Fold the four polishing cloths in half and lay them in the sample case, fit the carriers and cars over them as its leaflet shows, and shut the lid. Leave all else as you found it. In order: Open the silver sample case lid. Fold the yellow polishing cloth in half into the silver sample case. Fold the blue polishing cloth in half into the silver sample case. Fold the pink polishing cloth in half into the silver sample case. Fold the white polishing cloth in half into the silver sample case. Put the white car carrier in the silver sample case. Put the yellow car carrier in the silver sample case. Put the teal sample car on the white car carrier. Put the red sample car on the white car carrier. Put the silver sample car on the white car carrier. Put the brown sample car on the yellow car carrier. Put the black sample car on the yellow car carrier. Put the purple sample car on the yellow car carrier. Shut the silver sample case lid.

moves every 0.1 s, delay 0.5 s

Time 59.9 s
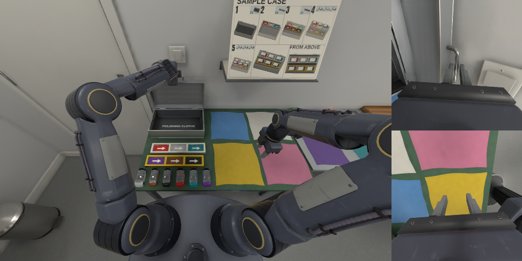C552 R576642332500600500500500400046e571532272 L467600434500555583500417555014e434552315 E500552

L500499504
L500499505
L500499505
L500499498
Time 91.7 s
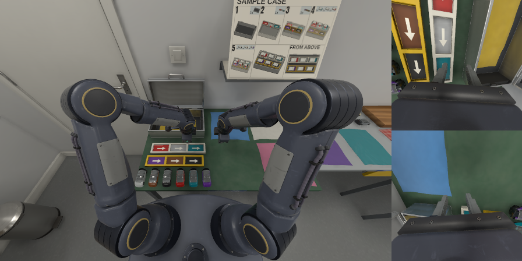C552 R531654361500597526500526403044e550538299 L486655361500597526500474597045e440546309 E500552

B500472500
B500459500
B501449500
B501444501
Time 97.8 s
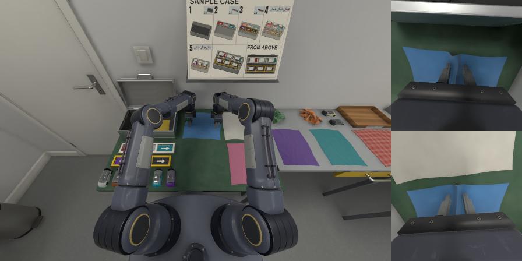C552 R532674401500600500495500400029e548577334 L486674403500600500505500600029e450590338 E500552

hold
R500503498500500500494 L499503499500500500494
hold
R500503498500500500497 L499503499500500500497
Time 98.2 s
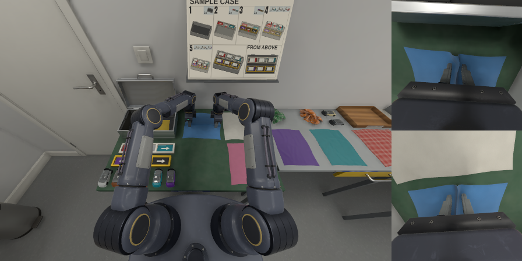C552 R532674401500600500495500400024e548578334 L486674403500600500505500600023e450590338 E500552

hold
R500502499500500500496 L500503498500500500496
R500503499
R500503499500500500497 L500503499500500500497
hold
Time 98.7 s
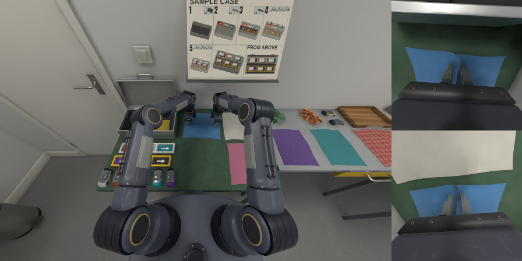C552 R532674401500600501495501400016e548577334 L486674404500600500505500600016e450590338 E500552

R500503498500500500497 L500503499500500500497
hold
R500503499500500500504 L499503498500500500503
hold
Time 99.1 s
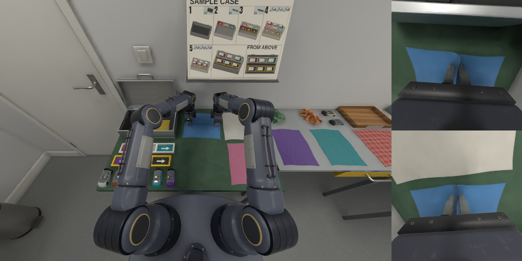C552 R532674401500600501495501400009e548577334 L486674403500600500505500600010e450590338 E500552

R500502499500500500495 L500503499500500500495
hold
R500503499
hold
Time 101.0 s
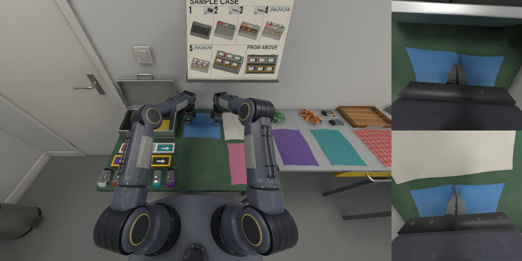C552 R531674401500600501495501400002e548576333 L486674403500600501505499600002e449589338 E500552

R500479481511499499500 L500477480511500500500
R500477479509499499500 L500476479509500500500
R500476479507500500500 L500476478507499499500
R500475479505500500500 L500476478505499499500
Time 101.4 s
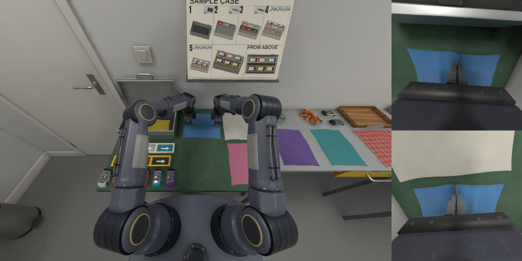C552 R532671398500599512495512401002e549566327 L486671400500599512506488599002e445577333 E500552

R501474479504499500500 L500474478504499500500
R501474480503499500500 L500474479503499500500
R500474480502499500500 L500474479502499500500
R500474480 L499474479
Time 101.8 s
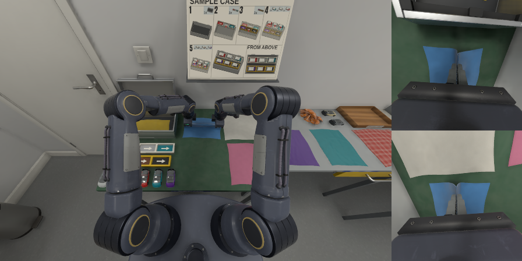C552 R532662390501596527496527404002e549552316 L486661392501596527505473596002e442561324 E500552

R500474481 L499474479499499500500
R500474481499499499500 L500474479
R501473481498499499500 L500473480498500501500
R500473481498499500500 L500473480498499501500
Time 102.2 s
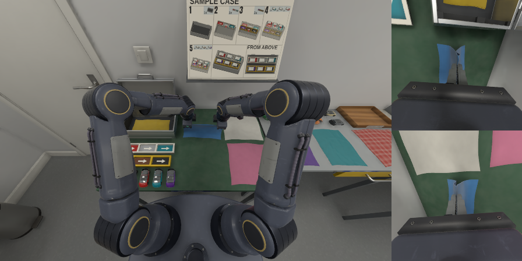C552 R532650382500594533497533406002e551542305 L486650383501594533503467594002e440550314 E500552

R500473480497499500500 L500474479497499500500
R500476481497499500500 L499476480497499500500
R500478483497499500500 L499478482497499500500
R500482486497499500500 L500482484497499500500
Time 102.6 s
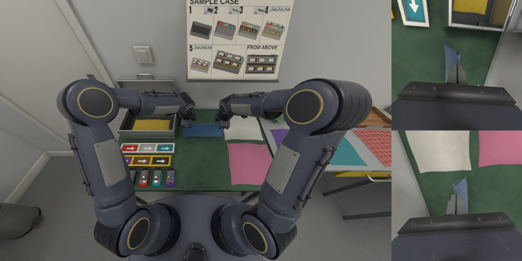C552 R532639373500595533499533405002e555537294 L486639374501595532502468595002e437544306 E500552

R500485489 L500486487
R500490492499500500500 L500490492499499501500
R500494494499500500500 L500494495
L499497498499500500500
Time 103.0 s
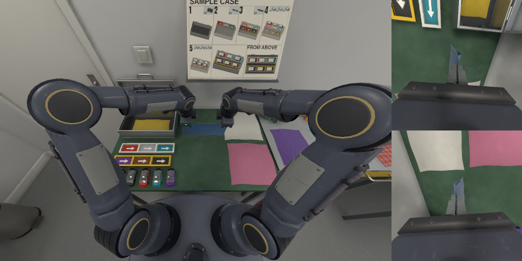C552 R532628366500596529500529404002e560533285 L486628366500596528501472596002e434539298 E500552

hold
hold
hold
hold
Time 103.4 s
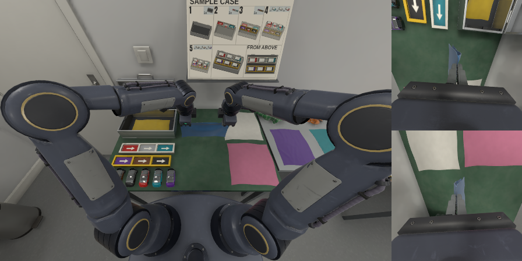C552 R532622361499596526500526404002e562532281 L486622361499597526500474597002e433538296 E500552

hold
hold
hold
hold
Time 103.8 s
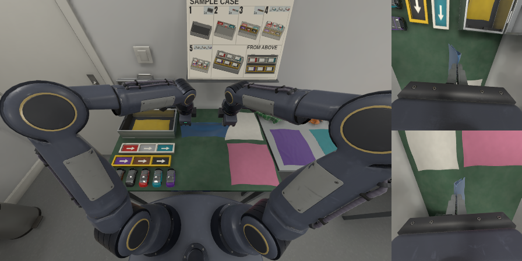C552 R532622361499597526500526403002e562532281 L486622361500597525500475597002e433538295 E500552

hold
hold
hold
hold
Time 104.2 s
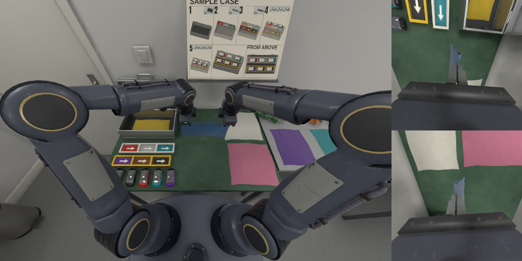C552 R532622361499597526500526403002e562532281 L486622361500597525500475597002e433538295 E500552

hold
hold
hold
hold
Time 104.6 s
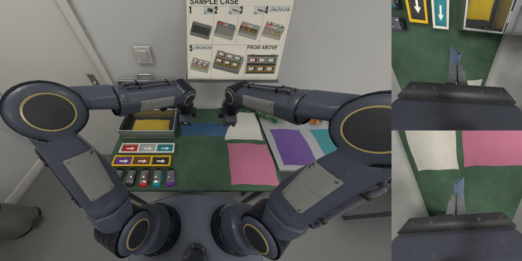C552 R532622361499597526500526403002e562532281 L486622361500597525500475597002e433538295 E500552

hold
hold
B500504500
B500515500
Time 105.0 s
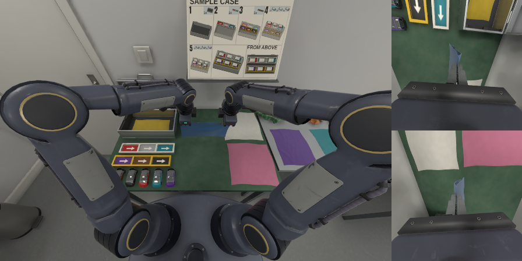C552 R532622361499597526500526403002e562532281 L486622361500597525500475597002e433538295 E500552

B500529500
R496498499500500499500 B500543501
B500552501
R499499499 B500557501
B500559501
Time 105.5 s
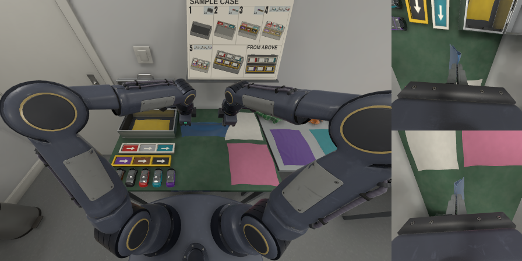C552 R532622361499597526500526403002e560532281 L486622361500597525500475597002e431538295 E500552

B500555501
B500548500
B500538500
B500524500
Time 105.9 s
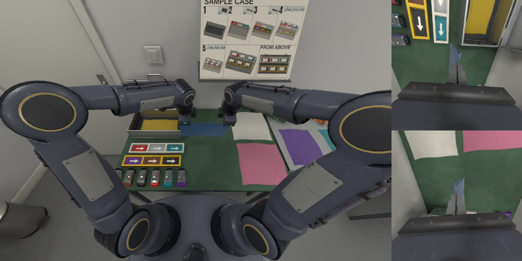C552 R531622361499597526501526403002e558532281 L486622361500597525500475597002e429538295 E500552

B500510500
hold
hold
hold
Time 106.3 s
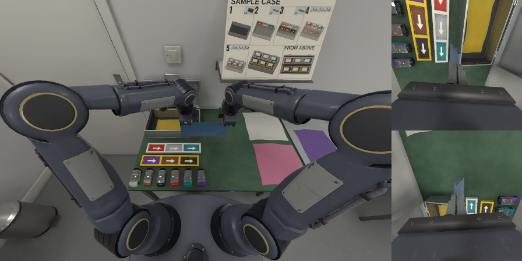C552 R532622361500597526500526403002e561532281 L486622361500597525500475597002e432538295 E500552

hold
R500499499 L500499499
hold
hold
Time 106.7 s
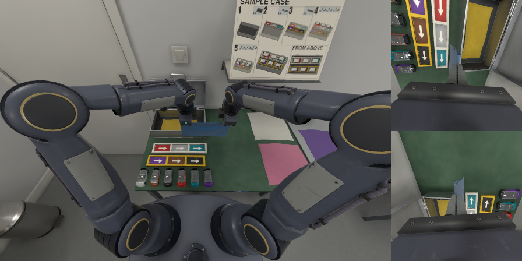C552 R532622361499597526500526403002e562532281 L486622361500597525501475597002e433538296 E500552

R497499500 L497500499
R493499500 L493499500
R487499502 L487499502
R482498504501500500500 L482498504501500500500
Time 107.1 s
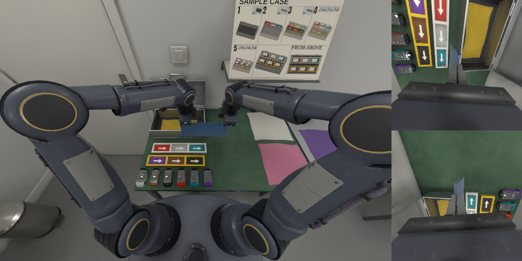C552 R532622361500597526500526403002e562532281 L486622361500597525500475597002e433538296 E500552

R476498507 L476498507
R471498509501500500500 L471498510501500500500
R468498512 L468499513502500500500
R468499514502501499500 L468499515
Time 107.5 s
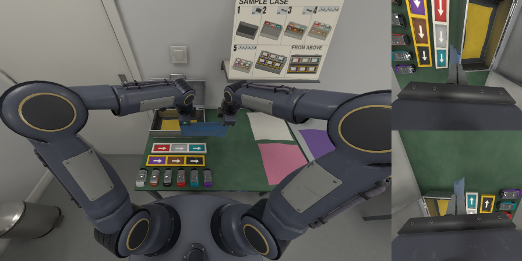C552 R530622362500597526500526403002e560533283 L484622362500597525500475597002e432538295 E500552

R468499517 L468499517502500500500
R467499520502500500500 L466499519502500500500
R468500522503500501500 L467499522503500500500
R470500524503500501500 L470499525
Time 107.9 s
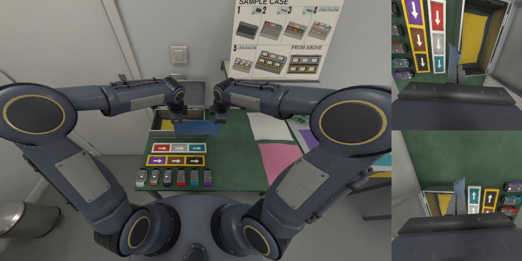C552 R519621365500596527500527404002e554534289 L473621366500596526500474596002e427538292 E500552

R474499527503500500500 L474499527502499501500
R480499528503500500500 L480500528503499500500
R487500531504499500500 L487500531504500500500
R492501534504499500500 L493501534505500500500
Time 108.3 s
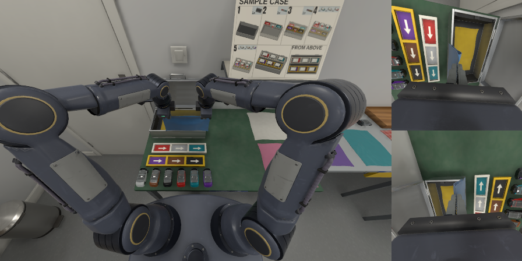C552 R505621374501596529500529404002e543537297 L459621374501596529500471596002e422539292 E500552

R496504537505500500500 L496503536505500500500
R498506537505500500500 L497505537505500500500
R499511535505500501500 L499511535505500501500
R500518531504500501500 L500518531504500501500
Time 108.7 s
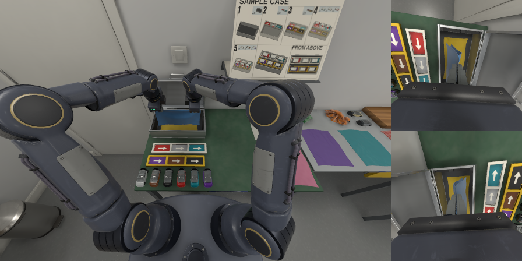C552 R494621386501595532500532405002e535544306 L448622386500595532500468595002e421543299 E500552

R501523524504500500500 L501522524503500500500
R501525517 L501524516503500500500
R500522509502500500500 L501523509
R501519504 L501519504
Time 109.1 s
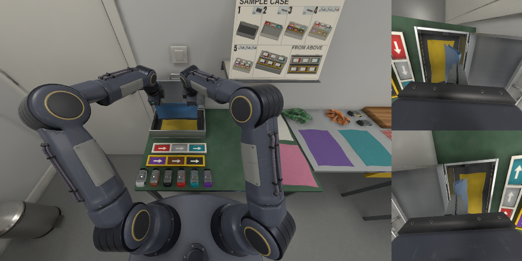C552 R492624402501592538500538408002e530553315 L446624403500592538500462592002e423550309 E500552

R501514501 L501514501
R501509500 L501509500
R501504499 L500504499
R501501499
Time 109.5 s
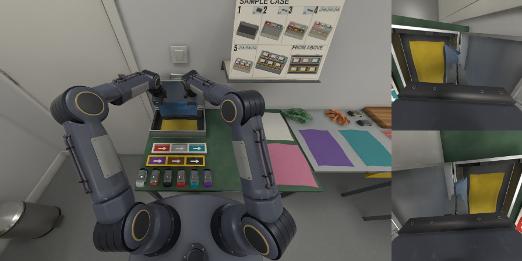C552 R492634412501591542500542409002e527561321 L446634412500591542500458591002e425557317 E500552

hold
L501499499
hold
hold
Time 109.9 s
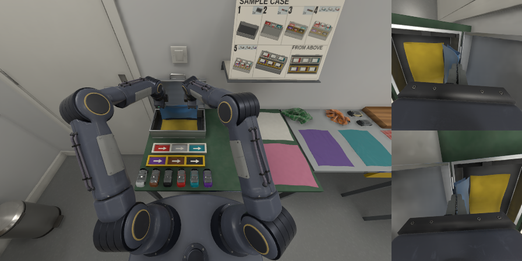C552 R492640413501591542500542409002e527563322 L446640414500591542500458591002e425559318 E500552

hold
R502498499 L501498499
hold
hold
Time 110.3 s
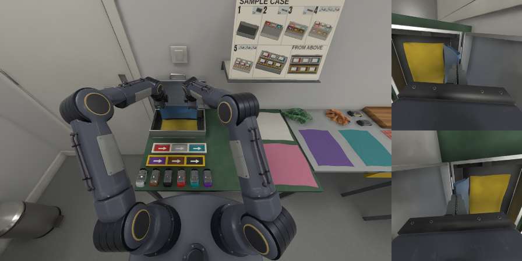C552 R492640413500591542500542409002e527563322 L446640413500591542500458591002e425559318 E500552

L501499499
hold
hold
hold
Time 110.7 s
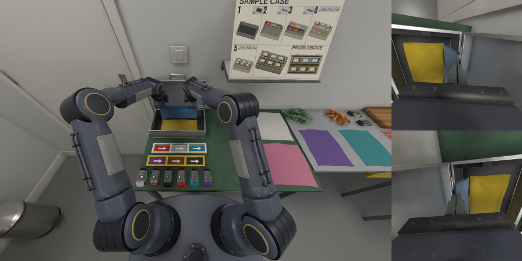C552 R492640413500591542500542409002e527563322 L446640413500591542500458591002e425559318 E500552

hold
hold
hold
hold
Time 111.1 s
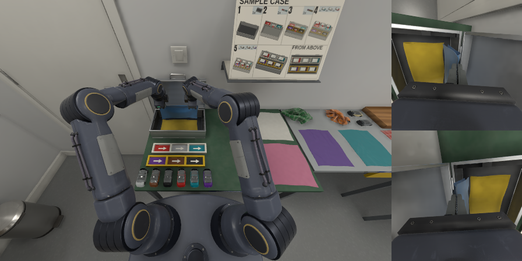C552 R492640413500591542500542409002e527563322 L447640413500591542500458591002e425559318 E500552

R501502497 L501501498
R501505496 L501504496
R501508494 L502508494
R501510491 L501510492
R501511489500500501500 L501512489
R501512488 L501512487
R501513486499500500500 L501512486499500500500
R500512486498500500500 L501512487498500500500
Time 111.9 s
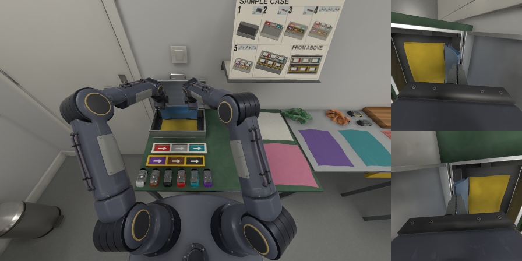C552 R492643412500591542500542409002e527563322 L447642412500591542500458591002e425559318 E500552

R500512486497500500500 L501512486497500500500
R501512486497500500500 L501512486497500500500
R501512485497500500500 L500512486497500500500
R500512485497500500500 L500513485497500500500
